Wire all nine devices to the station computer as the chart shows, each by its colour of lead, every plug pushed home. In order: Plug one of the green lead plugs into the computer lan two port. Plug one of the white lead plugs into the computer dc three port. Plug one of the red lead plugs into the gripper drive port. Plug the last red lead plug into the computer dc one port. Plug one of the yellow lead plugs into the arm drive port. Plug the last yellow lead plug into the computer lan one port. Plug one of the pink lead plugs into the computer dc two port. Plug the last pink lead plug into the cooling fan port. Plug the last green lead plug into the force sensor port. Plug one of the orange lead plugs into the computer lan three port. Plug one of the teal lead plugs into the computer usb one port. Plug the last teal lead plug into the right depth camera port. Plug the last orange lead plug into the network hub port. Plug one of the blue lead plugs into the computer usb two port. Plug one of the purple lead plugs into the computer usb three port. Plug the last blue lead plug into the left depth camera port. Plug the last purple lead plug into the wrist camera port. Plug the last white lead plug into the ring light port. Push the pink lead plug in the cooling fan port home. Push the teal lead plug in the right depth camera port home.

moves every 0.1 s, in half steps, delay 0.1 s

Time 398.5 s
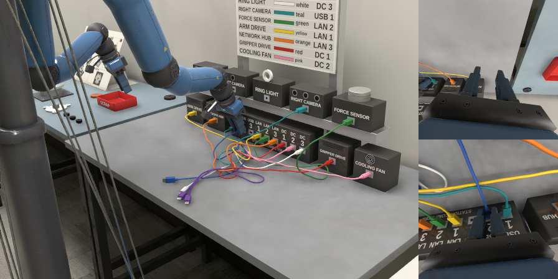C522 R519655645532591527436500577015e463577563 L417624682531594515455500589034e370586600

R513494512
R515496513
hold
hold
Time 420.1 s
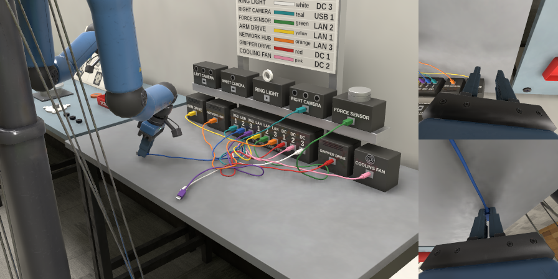C522 R436661620461591516462500408011e445586536 L417624682531594515455500589034e370586600

R507500567500520500500
R512500564500518500500
R514498558501518498500
R512498550501516498500
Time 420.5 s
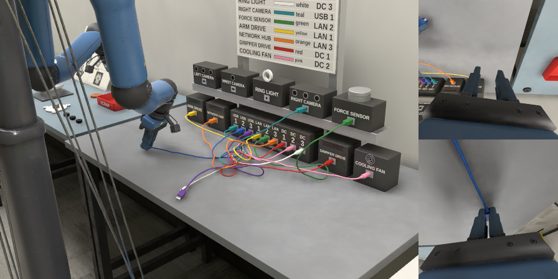C522 R438661635463590522448499414011e447584548 L417624682531594516455500589034e370586600

R507498533500510500500
R504498514
hold
hold
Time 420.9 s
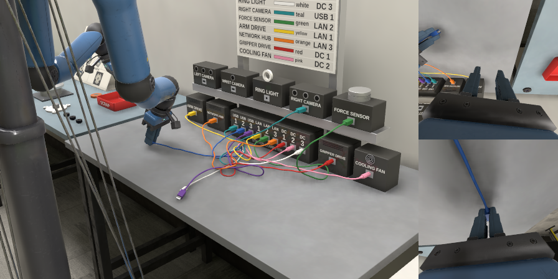C522 R440660641465591524443500418011e447583552 L417624682531594515455500589034e370586600

hold
hold
R507500512500512500500
R515500527500522500500
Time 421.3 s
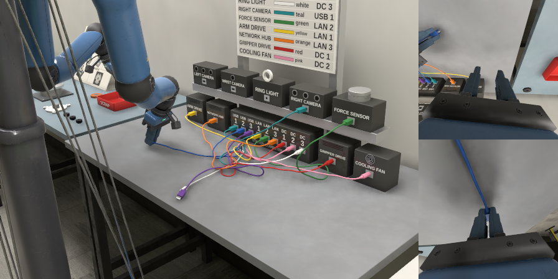C522 R440661642466591525440500420011e447583552 L417624682531594515455500589034e370586600

R521500535500526500500
R525502537500528500500
R524502538500530500500
R521502535501530498500
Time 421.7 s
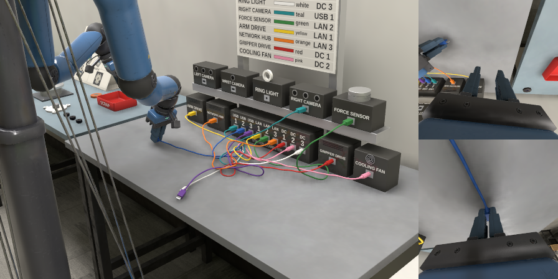C522 R445661650472591532424499435011e449581557 L417624682531594515455500589034e370586600

R514508523501520498500
R507514511500510500500
R503510503
hold
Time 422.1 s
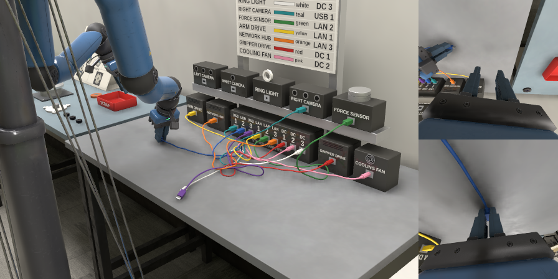C522 R447663653476591534418500443011e449580560 L417624682531594515455500589034e370586600

hold
R500500500500500500523 L507506485495490503500
L513514470488478505500
R500498500 L519520458484470510500
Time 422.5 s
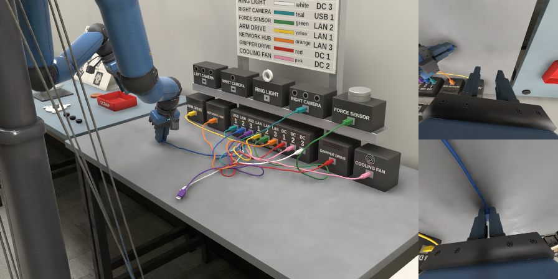C522 R448663653476591534418500443011e449580560 L418626679528595514448503585034e369586600

R500496500 L523524451484462512500
R500478500 L525524451486458512500
R503456497502500501500 L524524455488456513500
R513438483502502499500 L525522459492454512500
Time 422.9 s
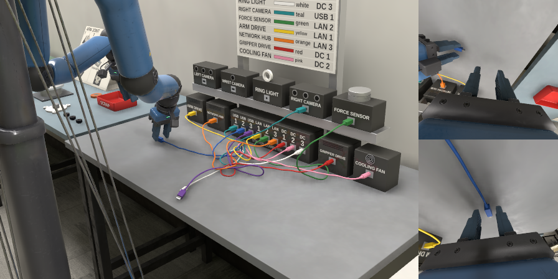C522 R448658653476590535418500443034e449581558 L424631668514599510424504564034e367586601

R530430463502506499500 L524518463496454513500
R549440440502510499500 L524516470498454512500
R564460419502514499500 L526514475503454511500
R571472411502518499500 L528514477507452511500
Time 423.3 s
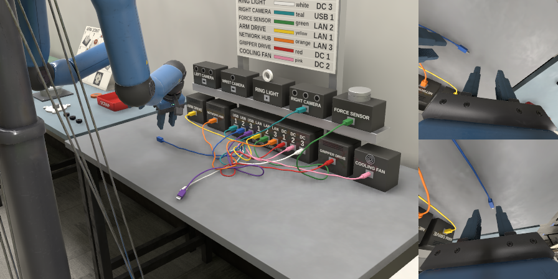C522 R458645641480590539414502449034e447585542 L429635661500599512406496533034e367586605

R571476409501520498500 L529512479510450507500
R572480407498522499500 L530510484513450506500
R572482407496524499500 L531508486515450505500
R574482405494526498500 L533506489518448501500
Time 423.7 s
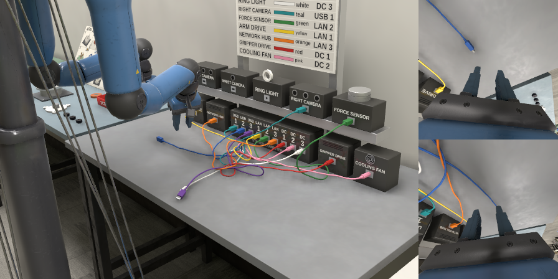C522 R474640620487590541407503464034e443587526 L436638657488597520401489494034e372586609

R574482405494528500500 L534504491521448500500
R574482405496532501500 L536504492523448499500
R574482405496534501500 L536502492526450497500
R572482405496536501500 L529500494522460496500
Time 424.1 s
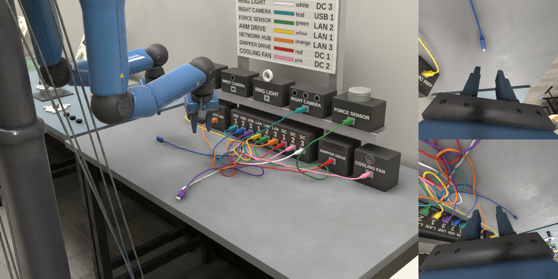C522 R490636599496591540401501487034e436586520 L444639656479593531411495455034e380586612

R572482405494536500500 L520498496516472496500
R573482403494536500500 L509498498507486498500
R573482403496538501500 L502500501502496499500
R572482405496538501500
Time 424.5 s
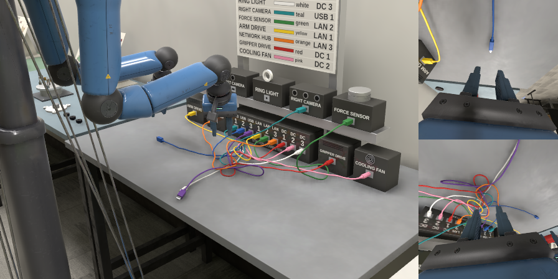C522 R506631578506593537401500515034e431586522 L447639655476590535418500443034e384586613

R573482403496536501500
R572482400496534501500
R570482400496534501500
R565482402498532499500
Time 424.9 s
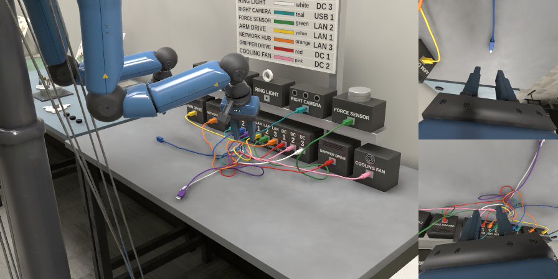C522 R522627556514593533409499540034e436586526 L447639655476590535418500443034e384586613

R556484410498528501500
R542486431496520501500
R529490452498514499500
R514496475
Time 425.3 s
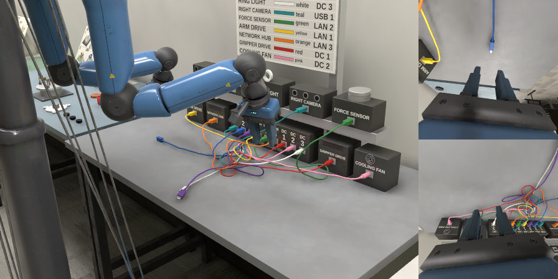C522 R531624541519594529416499555034e442587527 L447639655476590535418500443034e384586613

R504498493498502499500
hold
hold
hold
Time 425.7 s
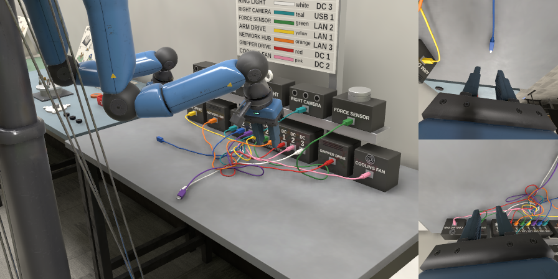C522 R532624540519594529417500555034e443587527 L447639655476590535418500443034e384586613

hold
hold
L498498499
R500500500
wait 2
R500500500
R500510500e502510501 L500510500e500510500
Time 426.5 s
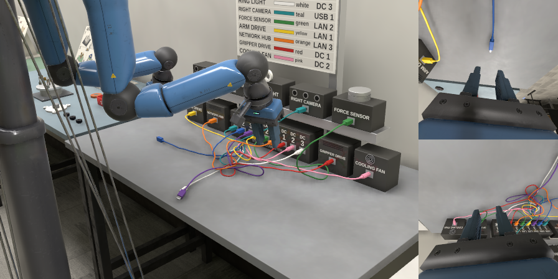C522 R532624540519594529417500555034e443587527 L446639655476590535418500443034e384586613

R500526500e502526501 L500526500e500526500
R500538500e502538501 L500538500e500538500
R500538500e502540501 L500538500e500540500
R500532500e502534501 L500532500e500534500
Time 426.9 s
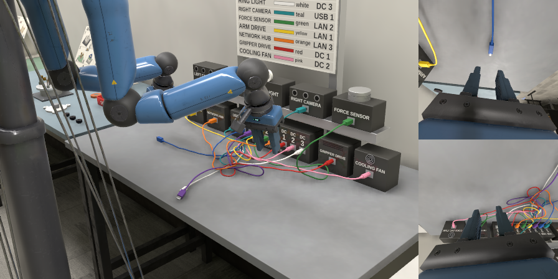C522 R532631540519594529417500555034e443594527 L446645655476590535418500443034e384593613

R500516500e502518501 L500516500e500518500
hold
hold
hold
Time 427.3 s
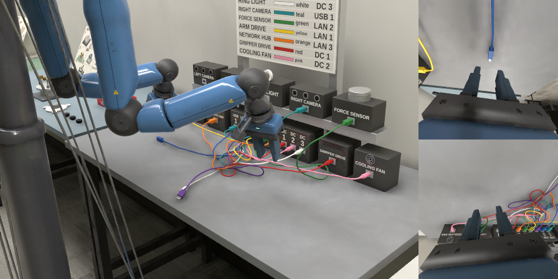C522 R532634540519594529417500555034e443596527 L447648655476590535418500443034e384596613

hold
L503518497498494499496
L504536493498490499500
L507550492500490500500
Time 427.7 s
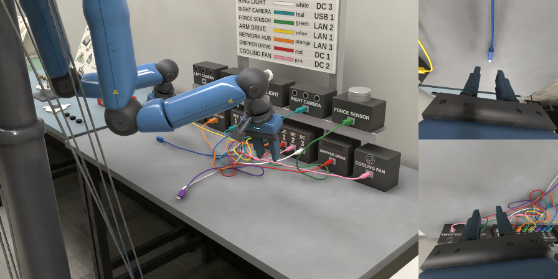C522 R532634540519594529417500555034e443596527 L447651655475591534419500441034e385595613

L509558492500490500500
L504550495
L501534498
L500516500
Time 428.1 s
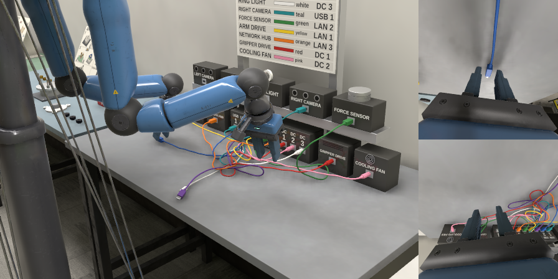C522 R532634540519594528417500555034e443596527 L448662653473591532423499436030e388595614

R498500499
L498500499500498500500
hold
L500500500500500500500
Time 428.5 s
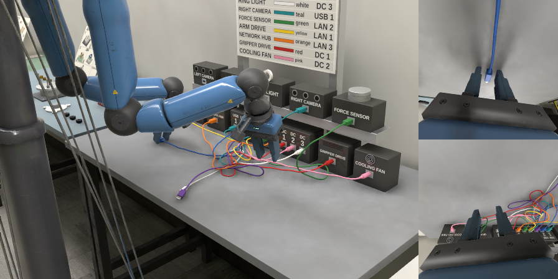C522 R532634540519594529417500555034e443596527 L448664653473591532423500436030e388595614

L500500500500500500470
hold
hold
hold
hold
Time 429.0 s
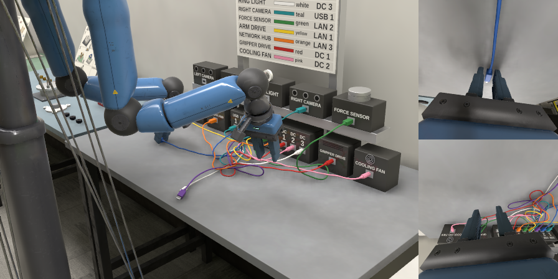C522 R532634540519594529417500555034e443596527 L448664653473591532423500436011e388595614

hold
hold
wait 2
L501496498499504496500
L502492499498508491500
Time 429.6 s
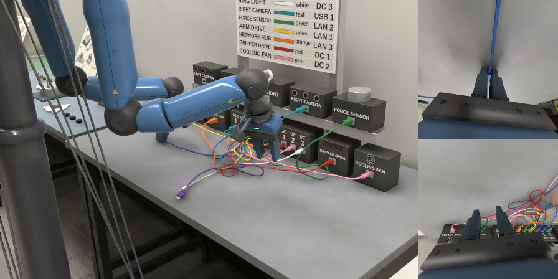C522 R532634540519594529417500555034e443596527 L448663653474591532423501437011e387595614

L504488499499508489500
L504486499500508487500
L508482500498512480500
L510480503497518474500
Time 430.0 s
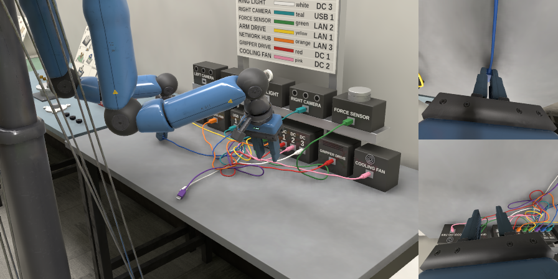C522 R532634540519594529417500555034e443596527 L449660653487594532418509443011e381596612

L513478506498520470500
L517476507498520470500
L518474510498522470500
L520472510498522470500
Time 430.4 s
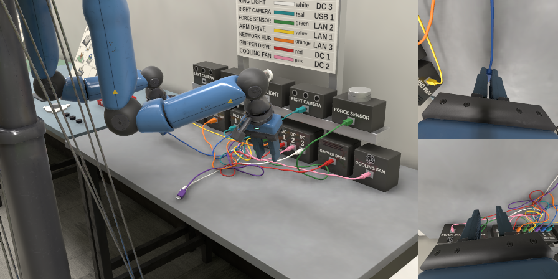C522 R532634540519594529417500555034e443596527 L453655655514594531414527456011e370596609

L524470511497520470500
L525468514497520470500
L525466514498522470500
L527464514498522470500
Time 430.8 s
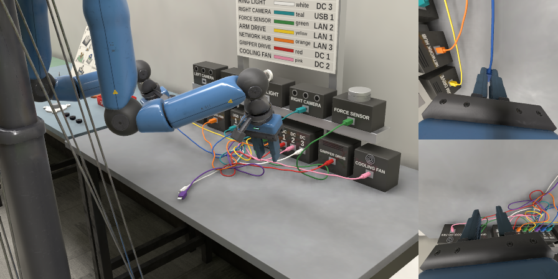C522 R532634540519594529417500555034e443596527 L458648657540589524417546469011e365595605

L526464516498520470500
L528466517497520470500
L528466517497520470500
L530464517498520470500
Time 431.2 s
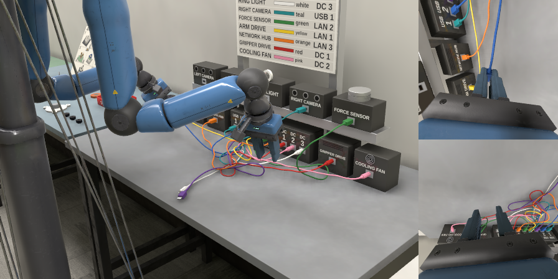C522 R532634540519594529417500555034e443596527 L465640661562577514425564481011e365595603

L528466517498522470500
L528468517497522470500
L529468515497520470500
L529468515497520470500
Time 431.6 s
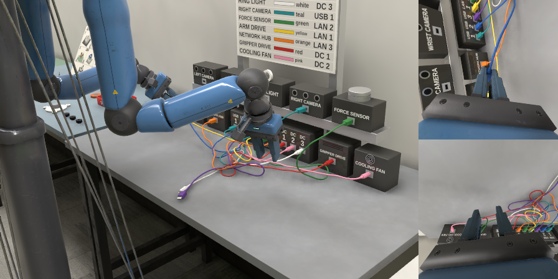C522 R532634540519594529417500555034e443596527 L471633665579561501440579490011e370596606

L526472516497522470500
L525474516498522470500
L525476514498520470500
L523478513497520470500
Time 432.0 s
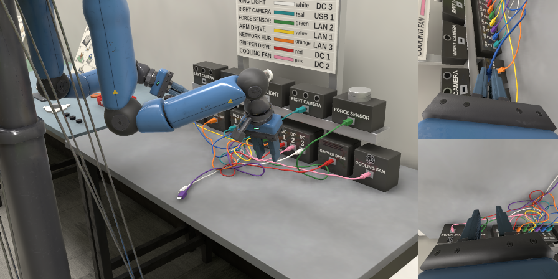C522 R532634540519594529417500555034e443596527 L477627668590541486459591497011e376596613

L521482513497522470500
L519486512498522470500
L516490509498520470500
L514494508496520472500
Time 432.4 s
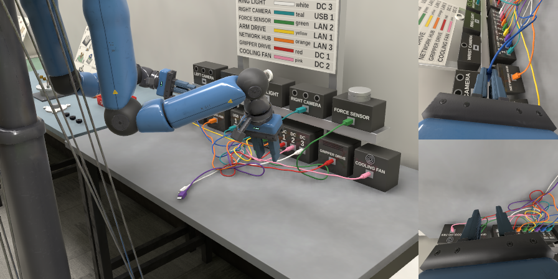C522 R532634540519594529417500555034e443596527 L481624671594518470481598500011e383595623

L510494507497518476500
L508494507499514481500
L505498504500510485500
L503498503499508489500
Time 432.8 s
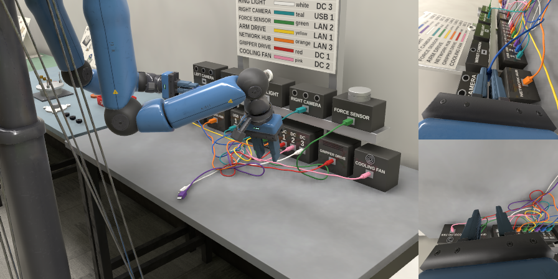C522 R532634540519594528417500555034e443596527 L483623672592503460497600500011e389592633

L499498502498506493500
hold
hold
hold
